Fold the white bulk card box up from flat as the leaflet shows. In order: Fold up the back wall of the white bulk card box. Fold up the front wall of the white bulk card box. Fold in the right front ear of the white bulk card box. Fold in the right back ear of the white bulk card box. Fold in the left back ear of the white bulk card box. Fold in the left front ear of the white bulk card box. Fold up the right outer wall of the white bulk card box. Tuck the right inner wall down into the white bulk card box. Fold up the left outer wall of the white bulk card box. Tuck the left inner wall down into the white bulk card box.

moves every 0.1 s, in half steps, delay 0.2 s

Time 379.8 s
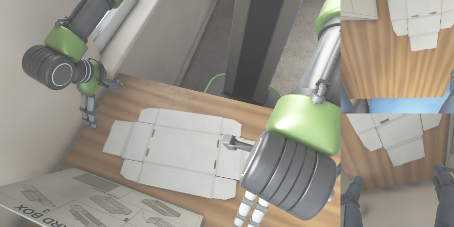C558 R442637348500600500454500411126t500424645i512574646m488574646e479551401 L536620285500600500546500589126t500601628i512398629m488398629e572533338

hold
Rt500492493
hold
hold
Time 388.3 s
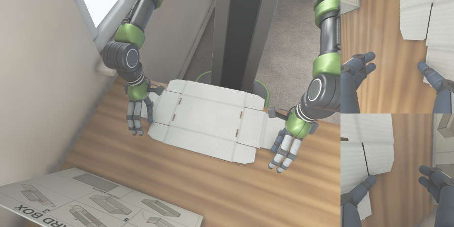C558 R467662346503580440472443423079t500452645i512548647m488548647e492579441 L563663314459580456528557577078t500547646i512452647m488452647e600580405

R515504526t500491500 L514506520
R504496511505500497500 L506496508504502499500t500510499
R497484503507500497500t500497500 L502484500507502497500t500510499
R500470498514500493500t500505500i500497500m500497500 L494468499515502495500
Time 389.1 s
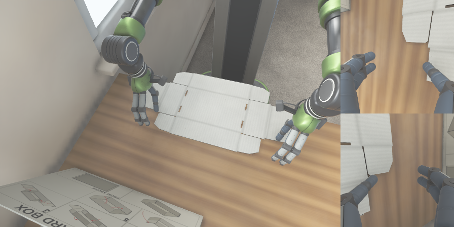C558 R472657350511586450468455416063t500462645i512541647m488541647e492579441 L563658318460586470532544584088t500557645i512452647m488452647e599580402

R593430499507496487500t500494501i500501500m500501500 L442508616517500496500t500496500
R597430500505496487500 L439512621517500496500
R597432500505496487500t500503500i500496500m500496500 L439514619517502496500
R595432497505496487500t500507499i500495500m500495500 L438516619517502498500
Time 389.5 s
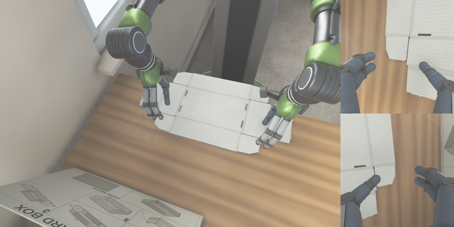C558 R486647350517588455467462413062t500460646i512539646m488539646e495580442 L554659335462590479533534588081t500550646i512452647m488452647e599581410

R591436497505496487500t500502500i500497500m500497500 L438516617517502498500
R566454497t500507499i500494499m500494499 L438514619517502498500
R539472501503498495500t500499500i500501500m500501500 L439514619517500498500
R516488502i500501500m500501500 L439514621517500496500
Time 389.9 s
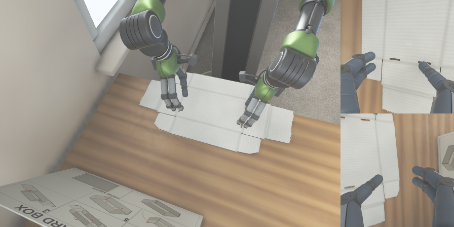C558 R499638349523588458467466412054t500464645i512535646m488535646e497580442 L546661351464592486534527590080t500549646i512452647m488452647e600581415

L443514614517500498500
L458510585513502499500
hold
hold
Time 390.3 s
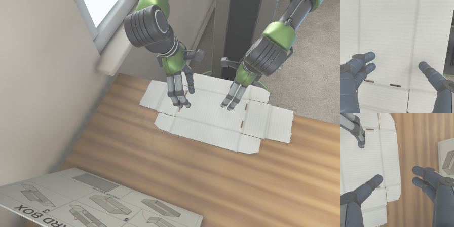C558 R502635349524588459467467411055t500464645i512535646m488535646e497580442 L536663370466594495534518592080t500549646i512452647m488452647e602582419

L497500505502500500500
hold
hold
hold
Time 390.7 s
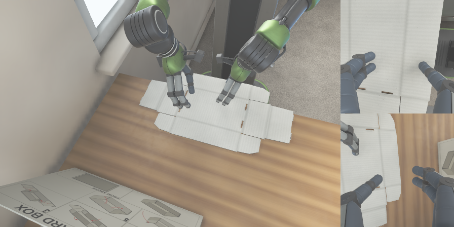C558 R502635349524588459467468411055t500464645i512536646m488536646e497580442 L534664373466594497535516592080t500549646i512452647m488452647e602582420

hold
R500500502
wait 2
R500502500 L501500502
Re500488498 Le497490497
Re500478498 Le494478492
Re500468498 Le490468489
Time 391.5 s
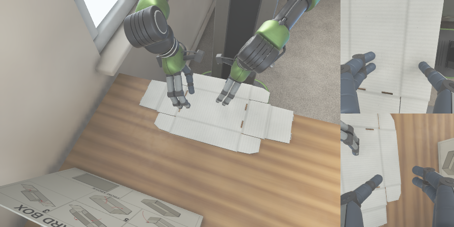C558 R502636349524588459467467411055t500464645i512536646m488536646e497580442 L534664373466594497535516592080t500549646i512452647m488452647e602582420

R501498502e500464498 Le490464489
Re499468498 Le490468489
L501498502
hold
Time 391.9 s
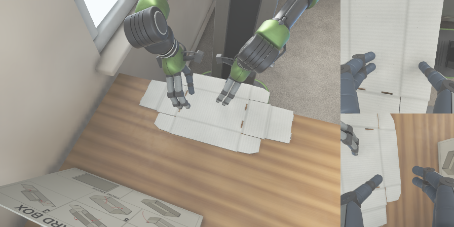C558 R502636349524588459467467411055t500464645i512536646m488536646e497576441 L534664373466594497535515592080t500549646i512452647m488452647e601578419

hold
hold
R503498503 L500510500502500499500
R506498501502500499500 L500520498507500497500
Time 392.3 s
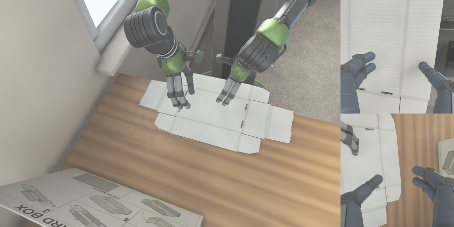C558 R502636349524588459467468411055t500464645i512536646m488536646e497573441 L534664373466594497535516592080t500549646i512452647m488452647e600575418

R508500502 L501528496509498496500
R508500500 L500530498509498498500
R510500502504500499500 L501522502493498503500
R510500502 L503514507475500509500
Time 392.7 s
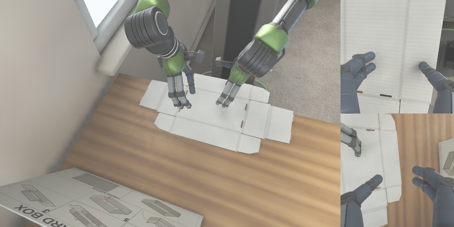C558 R502636349525588459467468411055t500464645i512536646m488536646e497573441 L534667373467594500535512593080t500549646i512452647m488452647e598575416

R510500502504498499500 L506508512462500514500t500499500
R510500502504498499500 L506506512455500516500
R510500502 L506506512453500518500
R510500500505500497500 L506506512451500517500
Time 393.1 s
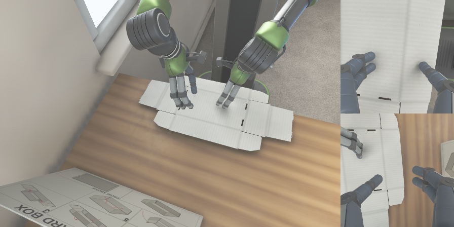C558 R504636349525589461467470410055t500464645i512536646m488536646e497573440 L534669373463592489534524591081t500549645i512452647m488452646e601575419

R510500500 L504506509451500517500
R510504500505500497500 L504506509450500519500
R509524506507500497500 L504506509450500519500
R508542510511500496500 L504506507453500518500
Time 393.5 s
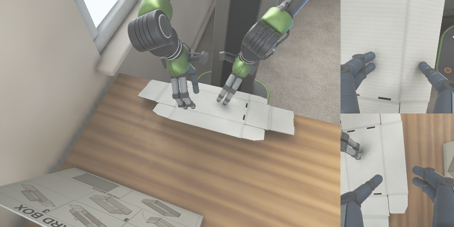C558 R505636349527589463467473410055t500464645i512536646m488536646e497573439 L535669375455583466530549582080t500549645i512452647m488451646e611575428

R507546516511500496500 L503504505466500515500t500500501m500501501
R506540518509500496500
R506530520 L500502500491500504500
R507522522 L499504498m500501500
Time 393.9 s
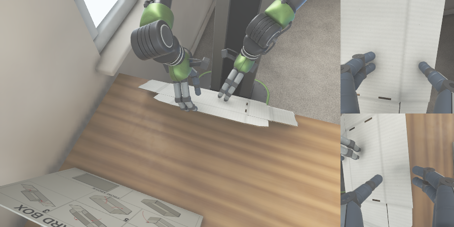C558 R507642351528590468466478408055t500464645i512536646m488536646e497572436 L535670375449569449525569568081t500549645i512452647m488452647e619573432

R510506527502500499500 Lt500499500
R511492531m500498500 L497504495500500500500t500498500i500502500m500502500
R511492525i500495500m500496500 L496504491513500495500t500493500i500505500m500504500
R507502516504498501500i500493500m500494500 L494502488531500491500t500489500i500508500m500506500
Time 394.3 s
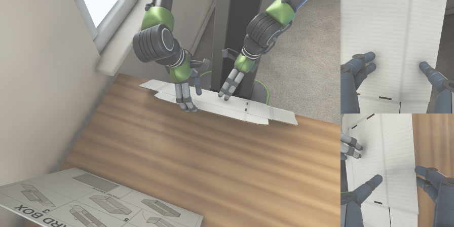C558 R507645353529590469466480408059t500464645i512541646m488539647e497572438 L535670376448568448525570567081t500551646i512452647m488453646e621573433

R504516507504498499500i500492501m500493500 L493500484544500486500t500490500i500506500
R503528505i500490500m500492499 L491502484551500483500t500494500i500502500m500504501
R502536500504498499500i500489500m500490499 L492506482554500482500t500499500i500498500m500502502
R502542500i500488500m500489499 L491508484555500482500t500501500i500497500m500501502
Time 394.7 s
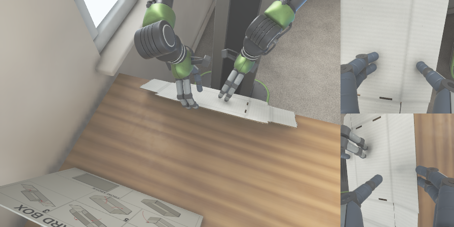C558 R508645356529591470466480408061t500464645i512542647m488541647e497573439 L535669375452577457528559576071t500544646i512458647m488454645e617574432

R502548500504500499500i500487500m500489499 L491510484555500482500t500502500i500496500m500500502
R503552503504500499500i500488499m500490498 L493510486555500482500
R504554507i500489499m500491499 L493510488555500482500t500503500m500499501
R506554512504498499500m500493499 L494510490552500481500i500498500
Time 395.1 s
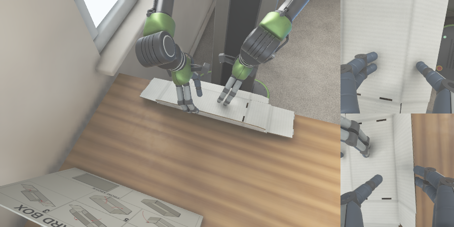C558 R508652355530591471465482408055t500464645i512536647m488535647e497572436 L535669374462591484533530590072t500545645i512455647m488455645e604575422

R504540511 L496510493538500486500m500498501
R504524509i500494499m500496499
Ri500495499m500499499 L500514502513500497500t500501501
Rm500500499
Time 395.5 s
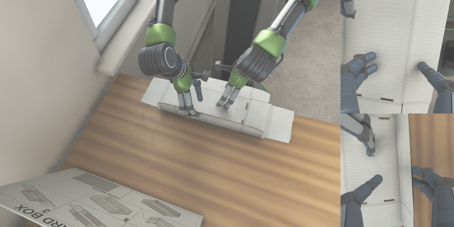C558 R508658356531591473466484407052t500464645i512533647m488531646e497571434 L534669372469595503534509593075t500548645i512454647m488457644e596575413

Ri500496499m500501500 Lm500495503
Rm500502500
R501502504i500496500m500502501
R504504517501504502500m500502501
R509506533501506502500i500496500m500503501
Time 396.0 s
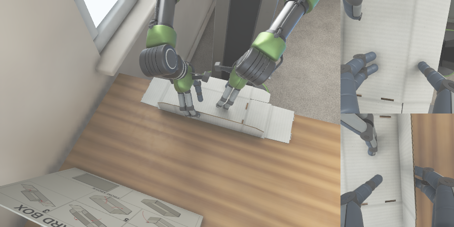C558 R509659356531591473466484407053t500464645i512534646m488533646e497571433 L534669372469595504534507594076t500548646i512453647m488457644e595574411

R514508544500506502500 Li500499500
R517510551498504501500
R519514552495502503500i500494499
R517516549493502503500
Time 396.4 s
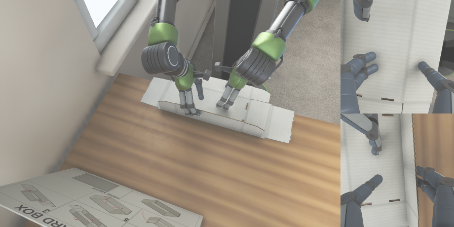C558 R510660360529592472464484408056t500464645i512537647m488537647e498573440 L534669372469595504534507594076t500548646i512453647m488458644e595574411

R514516538495500503500
R510514527496500501500m500497499
Rm500495499
R502504509m500494499
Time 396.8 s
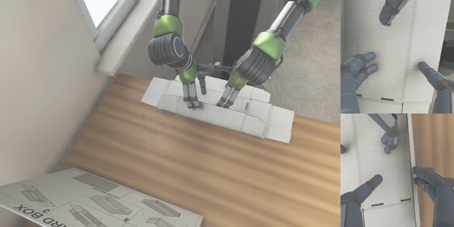C558 R512662366527591469463480409057t500464645i512536647m488540647e499574447 L534669372469595504534507594076t500548646i512453647m488457644e595574411

R495494495502500500500m500493499
R490488481504500499500i500495499m500492499
R484486463506500499500
R479488450507500497500i500497499
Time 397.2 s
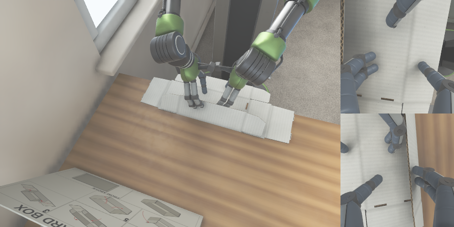C558 R513662367527591468463479409057t500464645i512535647m488539647e499574448 L534669372469595504534507594076t500548646i512453647m488457644e595574411

R478498446m500495500
R478502446i500499500
R479494448498500501500i500501500
R480474452493500503500m500502500
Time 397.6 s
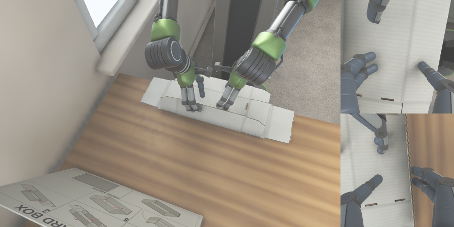C558 R510661360528591471463483409052t500464645i512532646m488533646e497572437 L534669372469595504534507594076t500548646i512453647m488457644e595574411

R487446468488500506500i500501500m500504500
R496424491484500507500i500502501m500504501 L501512506
R513436532482500508500i500502501 L503494507
R529462570480500508500 L503474505504500499500
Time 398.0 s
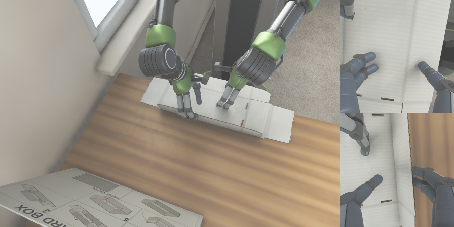C558 R507656353527591468464479409053t500464645i512533646m488534646e497572436 L534669372469595504534507594076t500548646i512453647m488457644e595574411

R543488598480500508500i500501500 L511456496491502502500t500501500
R548502612478500507500t500498501i500502500m500501500 L519440488474504506500t500503500i500498500m500496500
R551510618475500509500 L530436486461504509500i500497500m500497500
R550518620473500510500t500498500i500502500m500502500 L531436481457504510500t500504500i500496500m500496500
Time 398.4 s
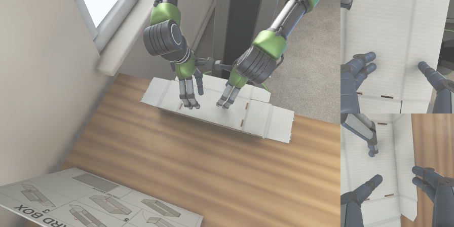C558 R510650360523589460465469412055t500464645i512535647m488536647e499575451 L534666372469595504534507594078t500548646i512453647m488453647e596575413

R550524622473500510500 L515448454467504509500
R548530620473500510500t500498500i500502500m500502500 L493462424480502506500t500504500i500496500m500497500
R544536613473500510500 L474474400489500504500
R538542601473500510500t500498500i500502500m500502500 L466482389t500503500i500497500m500497500
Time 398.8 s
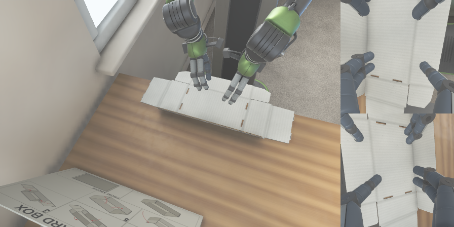C558 R519653381518583447467454418059t500462645i512537647m488537647e499573481 L539656367464592485536529589086t500552646i512449647m488449647e604575423

R532552585471500510500 L465490393
R525560569471498510500t500498500i500502500m500503500 L471500405
R519570552471498510500m500502500 L478516427502500499500
R512574536473498508500t500498500i500502500m500502500 L485534449505500497500
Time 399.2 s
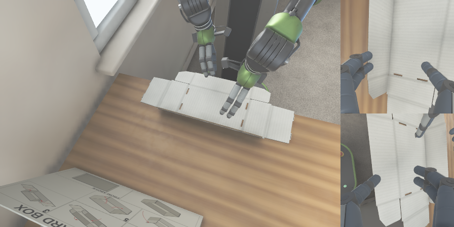C558 R525660395513575435470441425062t500460646i512539647m488539647e490569493 L533653350463591482535532588092t500555646i512446647m488446647e596574411

R504564511480500508500i500502500 L491552469509500496500
R496546489487500505500 L495564485509500496500
R496526483m500501500 L499564494
R495512485 L502554500
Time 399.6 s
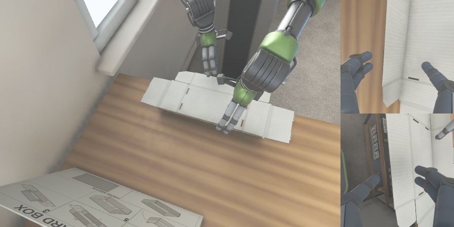C558 R526670400510567426473430433066t500458646i512540647m488540647e485569492 L531657342464592484536529589092t500555646i512446647m488446647e591573403

R489504469 L503536503
R481496450t500501500i500499500m500499500 L503522503500500500500
R481482450502500499500
R486466462505500497500t500503500i500497500m500497500 Lt500502500
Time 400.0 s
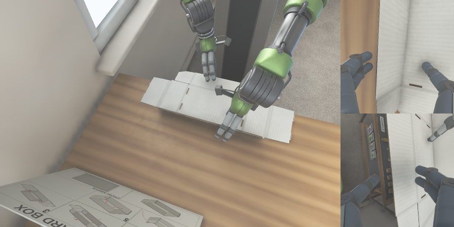C558 R525673396509565424474428436067t500458646i512541647m488541647e489570488 L530665341465593488536525590092t500555645i512446647m488446647e586570396

R492456480509500496500t500506500i500496500m500496500
R498452491512500494500t500503500i500497500m500497500 Lt500503500
R499450496515500495500t500505499i500497499m500496499
R498450491516500493500t500514498i500491499m500491499 Lt500503501
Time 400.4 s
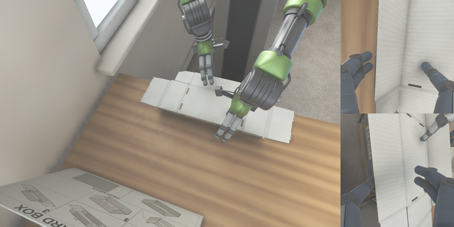C558 R523668391510567426473431433062t500459646i512538647m488538647e492571489 L530665341466593490536523590091t500554645i512446647m488446647e585570394

R494454480520500492500t500522495i500485497m500485497
R489456469525500489500t500519496i500488498m500488498
R485460458529500488500t500496501i500505501m500505501
R483464451534500487500t500490502 Lt500504501
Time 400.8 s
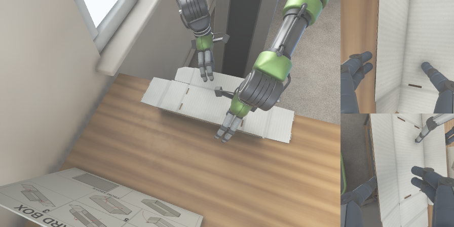C558 R522662390512572432471437428047t500467645i512531646m488531646e494571490 L530665341466593490536523590091t500554645i512446647m488446647e585570394

R480470444534500487500t500489502
R481476442532500487500t500496501 Lt500505501
R479486440529500488500t500502500 Lt500505500
R479494440525500489500t500506500 L503518505
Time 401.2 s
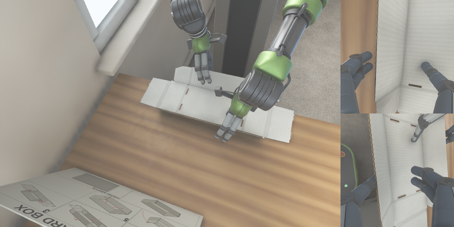C558 R520657384517581445467452419060t500458646i512534646m488534647e499573481 L530665341466593490536523590091t500554646i512446647m488446647e585569394

R479502440523500491500t500509499
R479510442520502492500t500511499 Lt500505500
R480518446518502494500t500512499 Lt500506500
R482522453513502495500t500511500
